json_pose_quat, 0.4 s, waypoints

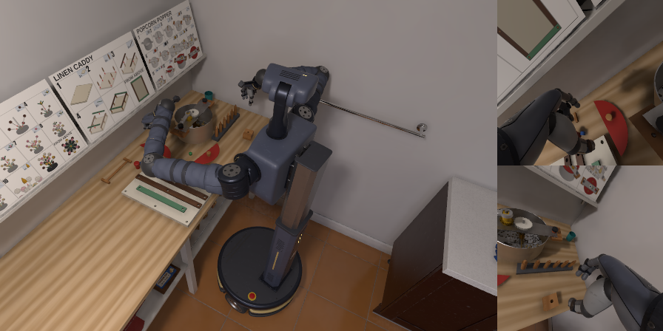R 410 -316 1123, 0 1 -100, 89 -46 0, 45, tips 15 17 124, 24 77 125, 6 77 125, -10 40 66, -21 39 59. L 673 91 1034, 1 2 -100, -98 -20 -1, 48, tips 15 -4 125, 15 -91 126, 6 -43 74, -10 -40 66, -21 -39 60. Base. Camera -334 761 2090, 36 -56 -75, -79 -60 7
{"right": {"position": [0.410, -0.316, 1.123], "rotation": [0.003, -0.854, -0.520, -0.002], "gripper": 0.045, "thumb": [0.015, 0.017, 0.124], "index": [0.024, 0.077, 0.125], "middle": [0.006, 0.077, 0.125], "ring": [-0.010, 0.040, 0.066], "little": [-0.021, 0.039, 0.059]}, "left": {"position": [0.673, 0.091, 1.034], "rotation": [0.012, -0.775, 0.631, 0.004], "gripper": 0.048, "thumb": [0.015, -0.004, 0.125], "index": [0.015, -0.091, 0.126], "middle": [0.006, -0.043, 0.074], "ring": [-0.010, -0.040, 0.066], "little": [-0.021, -0.039, 0.060]}, "base": [0.000, 0.000, 0.000]}

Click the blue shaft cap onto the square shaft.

{"right": {"position": [0.410, -0.315, 1.123], "index": [0.024, 0.076, 0.125], "middle": [0.006, 0.076, 0.125]}, "left": {"position": [0.683, 0.138, 1.016], "rotation": [0.048, -0.698, 0.714, 0.039], "gripper": 0.024, "thumb": [0.015, -0.021, 0.125], "index": [0.015, -0.073, 0.126], "ring": [-0.010, -0.040, 0.065], "little": [-0.021, -0.039, 0.059]}}
